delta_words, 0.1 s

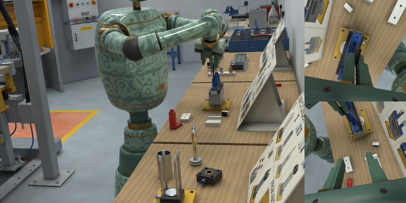R 205 352 1687, 5 79 61, 91 21 -35, 42. L 239 405 1853, -1 100 1, -99 -1 14, 5. Base. Camera 610, -2 28 96, 100 9 0

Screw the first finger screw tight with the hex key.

R right 0 tipaway 0 L right 1 up 1 ccw 26 close 5 B500500500
